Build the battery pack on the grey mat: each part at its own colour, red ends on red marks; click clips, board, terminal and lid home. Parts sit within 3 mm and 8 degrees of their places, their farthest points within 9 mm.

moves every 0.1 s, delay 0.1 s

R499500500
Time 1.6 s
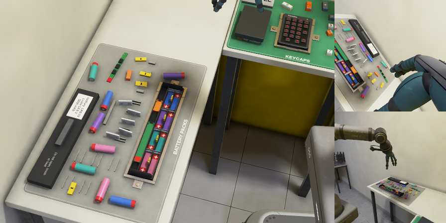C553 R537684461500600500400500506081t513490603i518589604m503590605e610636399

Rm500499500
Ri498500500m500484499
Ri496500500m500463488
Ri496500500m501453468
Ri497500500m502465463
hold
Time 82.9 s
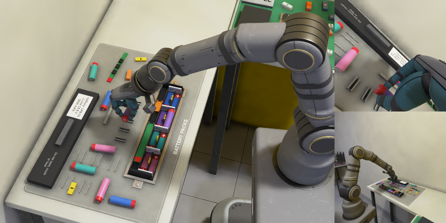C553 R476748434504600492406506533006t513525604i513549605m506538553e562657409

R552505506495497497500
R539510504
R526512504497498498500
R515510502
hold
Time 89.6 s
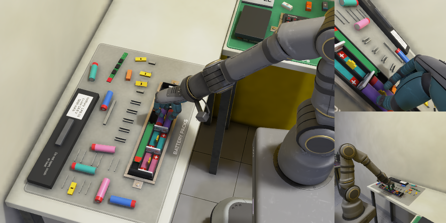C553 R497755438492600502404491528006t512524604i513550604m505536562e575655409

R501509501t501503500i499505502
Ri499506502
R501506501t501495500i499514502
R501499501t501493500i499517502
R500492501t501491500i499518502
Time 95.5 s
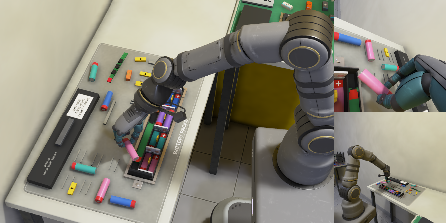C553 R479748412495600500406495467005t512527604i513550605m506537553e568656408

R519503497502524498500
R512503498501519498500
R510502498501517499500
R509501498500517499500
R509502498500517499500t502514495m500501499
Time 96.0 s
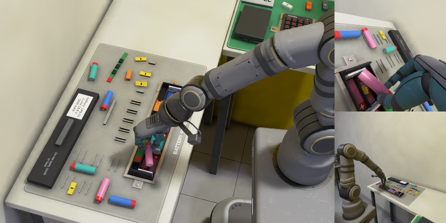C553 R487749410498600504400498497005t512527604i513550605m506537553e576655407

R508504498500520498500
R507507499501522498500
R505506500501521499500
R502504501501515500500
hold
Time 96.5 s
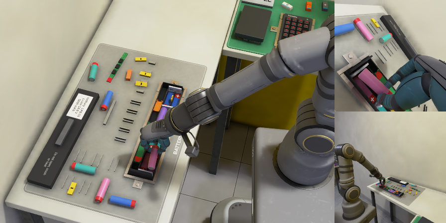C553 R490751409502600504403501523005t513527604i513551605m506538553e576654405

R500501501500504500500
hold
hold
hold
hold
R499505501501500500500
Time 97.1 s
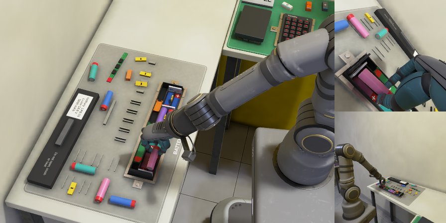C553 R491752409502600505404500528005t513527604i513551605m506538553e576655405

R499510500
R499513500502500500500
R499511499502500500500
R499508499
R499504498
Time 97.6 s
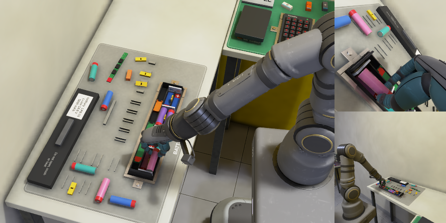C553 R490755409502600507404500528005t513527604i513551605m506538553e573655405

R500504500498500501500
R500504501494500501500
R500503502494500501500
R500502501
hold
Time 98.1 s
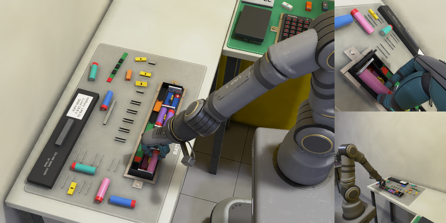C553 R490757409501600503404500528005t513527604i513551605m506538553e572655406

Rt502513496
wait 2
Rt501507498i501493498
Rt499500500i500499500
R499499500t500499500i500501500
Rt500498500i500501500
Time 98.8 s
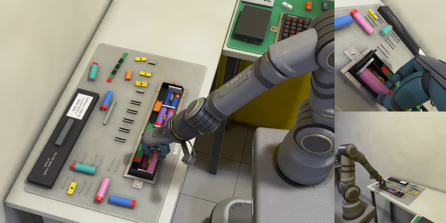C553 R490757409501600502404500528007t512526604i513552606m506538553e572655406

Ri500502500
Rt501497500i500502500
R500500501t501493500i500508500m500499504
Rt500494500m500499503
R500500501m500499506
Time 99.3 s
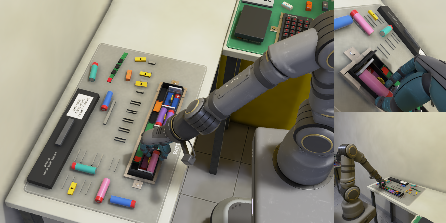C553 R490757409501600502404500528016t513519604i513559606m506537555e572655406

Rm500499506
Rm500500505
Rm500500503
hold
Rm500500501
R499495501
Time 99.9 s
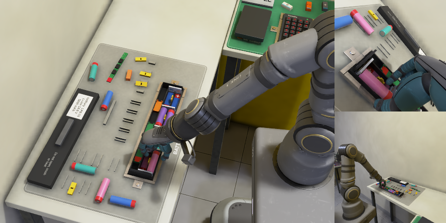C553 R490757409501600502404500528018t513518604i513561606m506536562e572655406

R499487501
R494479497
R486475491
R474478483499500500500
R462484476
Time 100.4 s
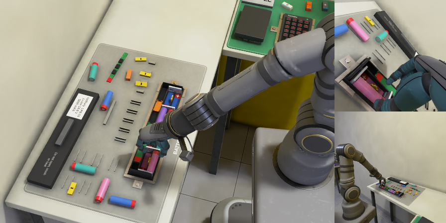C553 R487750407500600502404500528018t513518604i513561606m506536562e574655405

R453491470
R447496467499501500500
R448499467
R452502470499501501500e454517505
R461506476
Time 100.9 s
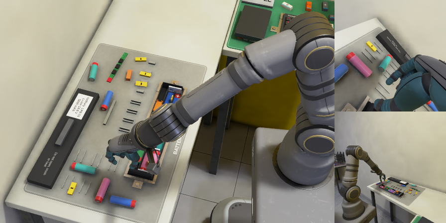C553 R468748395501600501404501529018t513518604i513561606m506536562e558659407

R472510483
R482510490499500501500
R491508495
hold
hold
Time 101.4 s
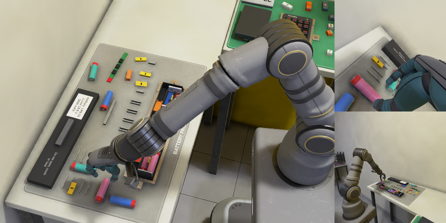C553 R461751391500600500404500529018t513518604i513561606m506536562e550663408

hold
hold
R500511500t500504500i500493499
R500521500
R500524500t500504500i500494500
R500519500t500504500i500496500
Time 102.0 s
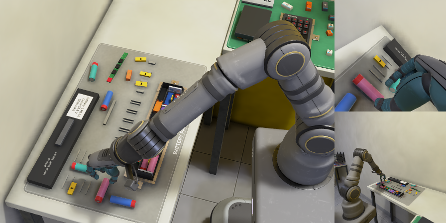C553 R461755391500600500404500529012t513521604i513555605m506536562e547664407

R500511500t500504500i500496500
Ri500495500
Rt500504500i500497500
Rt500504500i500501500
Rt500502500i501495499
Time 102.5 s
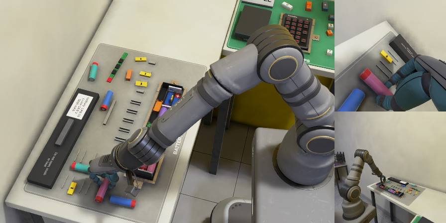C553 R461758390500600500404500529006t513525605i513552606m506536562e546665407

Rt501507498i502490497m500500498
R500500501t501511496i502485495m500500497
Rt501512496
Rt501513496i502485495m500500497
hold
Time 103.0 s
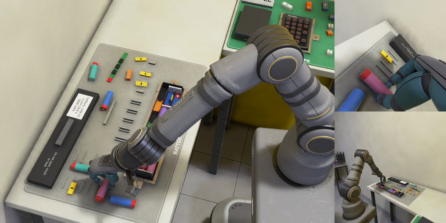C553 R461759390500600500404500529005t513526604i513550605m506536559e546665407

R500499501m500500497
R500493500
R501486501
R503477503500500499500m500500497
R508473508501500497500
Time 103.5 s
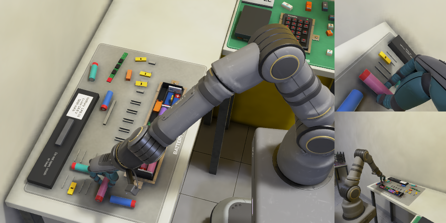C553 R461755391500600500404500529005t513526604i513550606m506537556e548664407

R520475518501500496500
R533480529501500495500
R543487537501500495500m500501499
R548494541501500495500
R546500539502500495500
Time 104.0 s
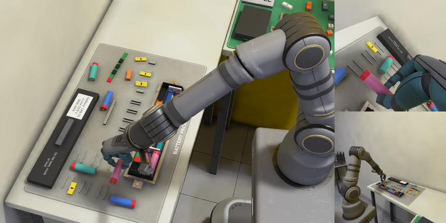C553 R473748401505600501404505529005t513526604i513550606m506537553e561658409

R540504535502500495500
R530509526502500495500
R521511518501500496500
R512510511
R506506506500500498500
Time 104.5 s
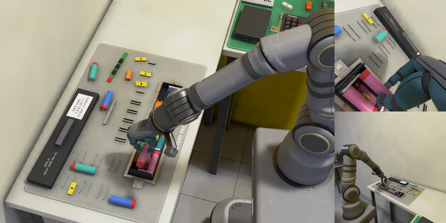C553 R485751410511599503405510529005t513526604i513550606m506538553e569656408

hold
hold
hold
R499500500
R499501500500500499500
R497505500500501494500
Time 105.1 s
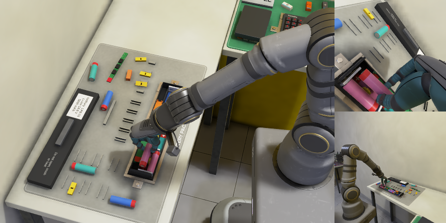C553 R486752411512599503405511529005t513526604i513550606m506538553e569656408

R497510500499502489500
R497512500501502489500
R498511500503502492500
R498507499
R499504498503501498500
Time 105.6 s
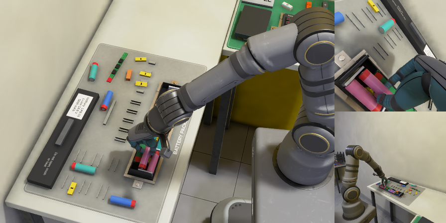C553 R485755411522597504407520531005t513526604i513550606m506538553e562657410

R499503498
hold
R500502499500500500500
hold
hold
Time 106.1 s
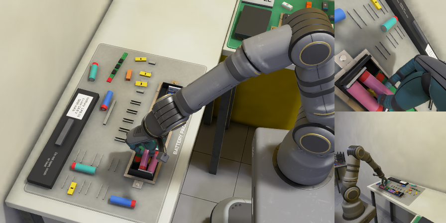C553 R485756410523597505407520532005t512527604i513550606m506538553e561658410

R501500500t502507498i501493498
Rt500501500i500500501
Rt500499500i500501500
R501500500499499501500t500498500i500501499
R501496501498499508500t500497500i500502499
R503492501498498516500t500496500i500502499
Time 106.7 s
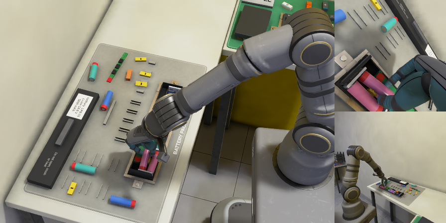C553 R485755410522597505407519531007t512526604i513553606m506538553e562657410

R507490502498498521500t500494500i500503500
R511491502498498521500t500497500i499504500m500500502
R514494501497498519500t501500500i500502500m500500503
R512497499497498513500m500498506
R509499499m500500503
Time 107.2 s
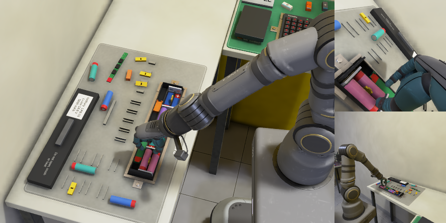C553 R487753411496600503404495529012t512522604i513557605m506537556e574655405

Rm500500502
R501500500m499500502
hold
hold
R500502501t500501500i500498500m500500503
R500505501
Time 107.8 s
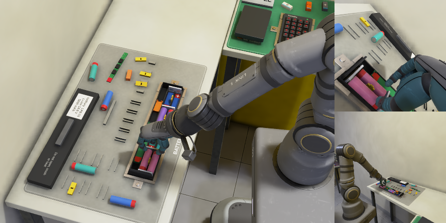C553 R488753410494600502404493528012t512522604i513557605m505536560e575655405

R500508501t501505499i501494498m500501501
R500509500t500503501i500497500m500501501
R500508500t500502500i500497500
R500507500t500497501i499501501m500500501
Rt501502499i500499499
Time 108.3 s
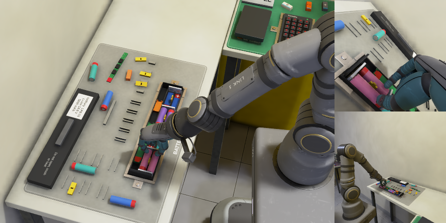C553 R489755410493600502404493528007t512526604i513552605m505537562e573655406

R500505500t501506498i501495498m500500498
Rm500500497
Rt501506499i501495499
Rm500500497
hold
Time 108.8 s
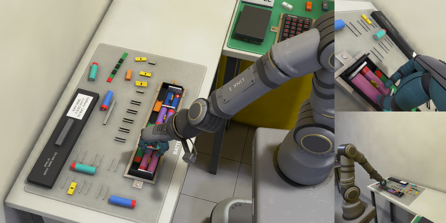C553 R489755410493600502404492528007t512525604i513553605m505537559e573655406

hold
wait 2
R500494501
R498484503t500502499i500497499m500500501
R492477513500499499500t500496500i500503500m500499503
R484476525499497500500t500490501i499509501m500500504
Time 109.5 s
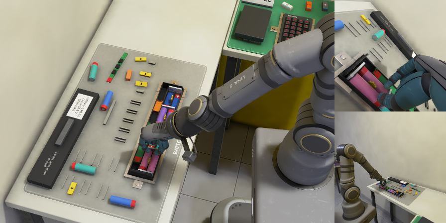C553 R488752411494600502404493528005t513527603i513552604m505537559e576655405

R477483537499496499500m500499503
R472490546499496499500m500500502
R469495553500496499500i500502500
R466498559500496499500
R464499563500495500500
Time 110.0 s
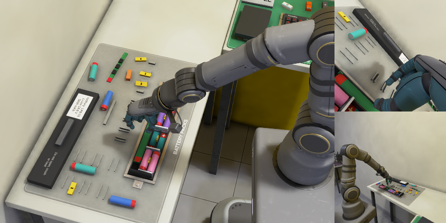C553 R479748428496600501403496524017t513519604i513560605m505536562e568656411

R463499564500495500500
R463499564500495500500
R463500564500496499500e473524550
R463500564500496499500e474529549
R464500565500496499500e474533547
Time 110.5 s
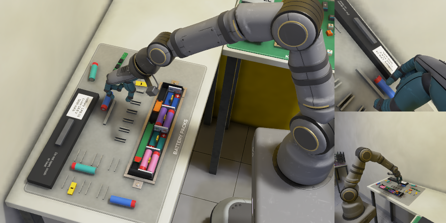C553 R465748452498600500402498518017t513518604i513560605m505536562e557663429

R464500565500496499500
R463500565500496499500
R465502561500496499500
R468503555500496499500
R476507544501496500500
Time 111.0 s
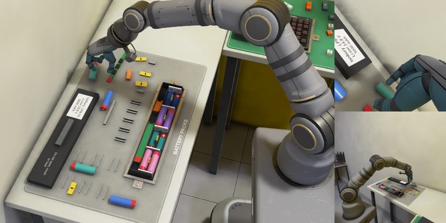C553 R451748476500600499401500512017t513518604i513560605m505536562e546680444

R483510532501497500500
R489510520501498500500
R494507510
hold
hold
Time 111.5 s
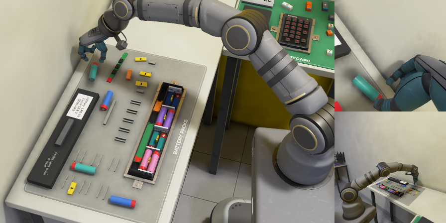C553 R447751484500600500400500509017t513518604i513560605m505536562e540690447

hold
hold
R500511500500499500500t500504500i500498500
R499521500t500505500i500496500
R499524500t500505500
R499519500t500504500i500496500
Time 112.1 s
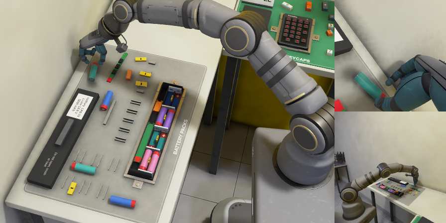C553 R446756485500600500400500509012t513523604i513557605m505536562e540692448

R500511500t500504500i500496500
Rt500504500i500496500
Rt500504500i500496500
Rt500504500i500496500
Rt500503499i500497499
Rt500507497i501492497m500500498
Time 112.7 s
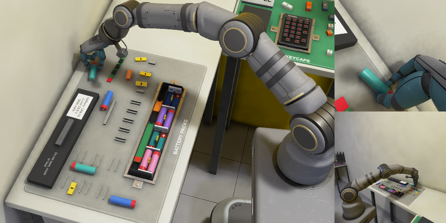C553 R446759485500600500400500508005t513527604i513552605m505536562e539693449

Rt501512495i502488495m500500497
R500500500i502488496
Rt501513496m500500497
hold
R500499500m500500497
R500493500
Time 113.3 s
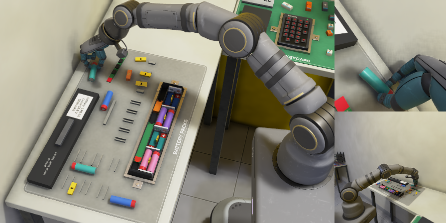C553 R446759485500600500400500509004t513528604i513552605m505537558e539694449

R501486499
R503477496500501500500t501511496m500500497
R508472491500502500500
R518474478501503500500
R530479465501504500500
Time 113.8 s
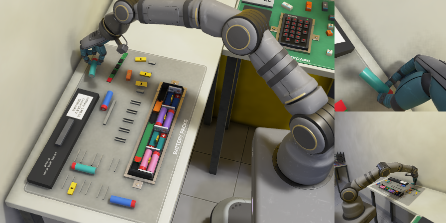C553 R448751482500600500401500510004t513528604i513552605m506537554e542687447

R539487454501505500500m500501499
R544493449500505500500
R546498447500505499500
R547500446500504499500
R547501446501504499500
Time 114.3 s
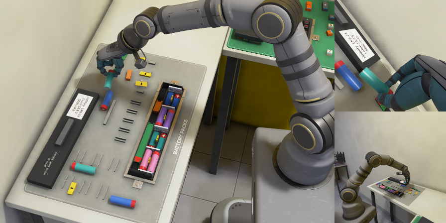C553 R464748464500600502401499516004t513528604i513552605m506538553e555667435

R547501446501504499500
R547501446501505499500
R547501446500505499500
R546501446500505499500
R545501448500504499500
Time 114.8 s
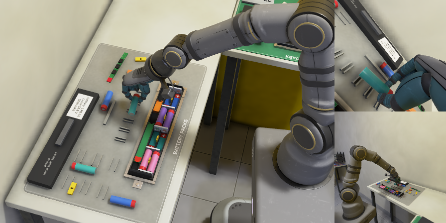C553 R481748443500600503403499523004t513528604i513552605m506538553e568657417

R542503452500504499500
R537506459500504499500
R528510469500504499500
R518512479
R510510488500502499500
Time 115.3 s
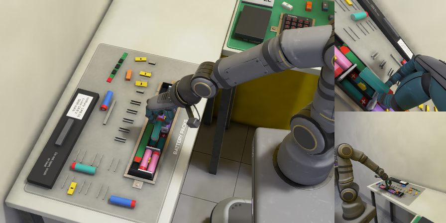C553 R494750427500600504404499528004t513528604i513552605m506538553e578655402

R504507494500501499500
R501503498
R500501500
hold
hold
R499505501502500499500
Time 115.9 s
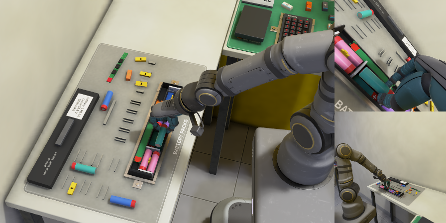C553 R496752426501600504404500529004t513528604i513552605m506538553e578655401

R499510501503500499500
R499513501503501499500
R499512500
R499509499502500500500
R499505498
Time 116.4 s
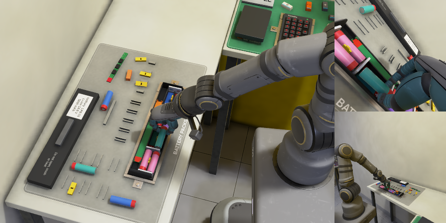C553 R496755426502600507404500529004t513528604i513552605m506538553e574655400

R499503498500500500500
R500502499498500500500
hold
hold
hold
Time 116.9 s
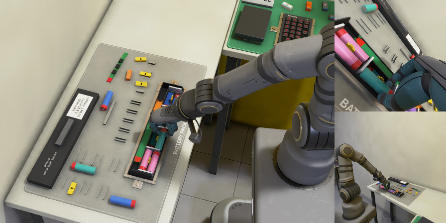C553 R495757425502600506404500529004t513528604i513552605m506538553e574655400

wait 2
Rt500506498i501494498
Rt500499500i500499500
Ri500501500
Rt500499500i500502500
Rt500498500i500502500
Rt500497500i500503500
Rt500494500i500505500m500499503
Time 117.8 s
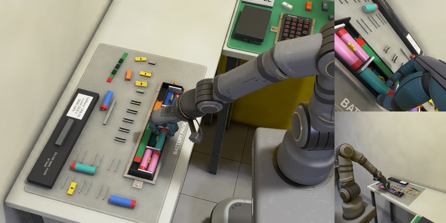C553 R496757425502600506404500529009t513525604i513555605m506538553e574655400

Rt500494500m500500505
Ri500503500m500500505
Rm500500505
R499499501t500498501m500500504
Rt500499501i500501500m500500503
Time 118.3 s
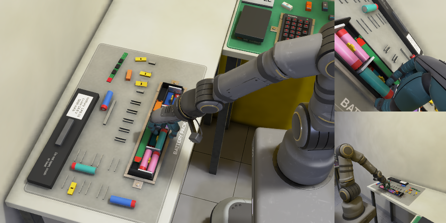C553 R496757425502600506404500529017t512519604i513560605m506537560e574655400

R499495501
R499489501m500500501
R498482499500502500500
R493480496499510500500
R488481493499519501500
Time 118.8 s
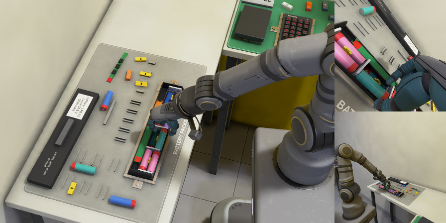C553 R495752425502600506405500531018t512518605i513561605m506537562e576655399

R484483491499525501500
R474487486499532501500
R461491479499537501500
R449496472499542500500
R441501466498546500500
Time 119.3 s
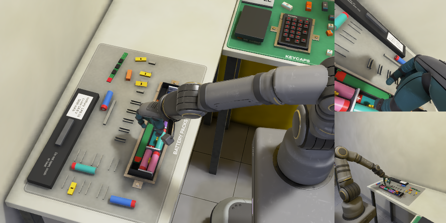C553 R483746420502600504426499567018t512518605i513561605m506537562e568662378

R437505461498549501500
R434506459498551502500
R437508461498551502500
R445509466498551502500
R458512473499548501500
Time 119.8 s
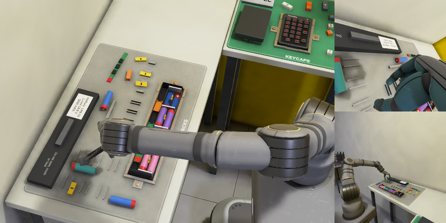C553 R459747405501600501484500599018t512518605i513561605m506537562e541688365

R472513482499542501500
R484513489500532501500
R492508495500520501500
hold
hold
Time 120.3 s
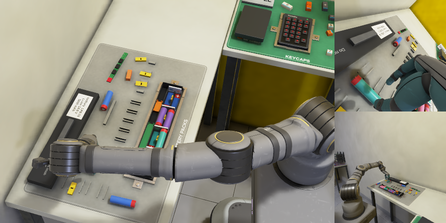C553 R451751401500600500525500597018t512518605i513561605m506537562e526704375

hold
R500499500
hold
R500504500t500506500i500496500
R500515501
R500522501t500506500i500496500
R500521501t500505500i500496500
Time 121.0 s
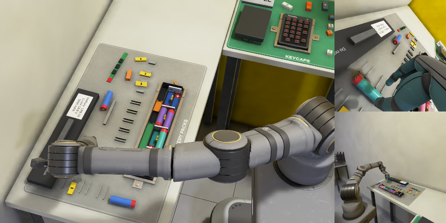C553 R451754400500600500526500597012t512523605i513558605m506537562e525705375

R500515501t500505500i500496500
Rt500505500i500496500
R500504501t500505500i500496500
Rt500502499i500499500
Rt501507497i501494498m500500499
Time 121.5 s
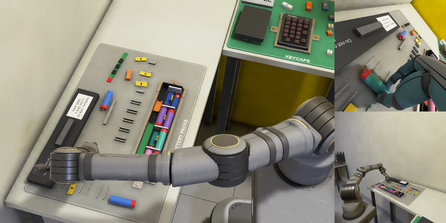C553 R451758400500600500526500597005t512528605i513554606m506537562e525707375

Rt501512495i502489496m500500497
Rt501514495i502487495
Rt501513496i502488496m500500497
Rm500500497
hold
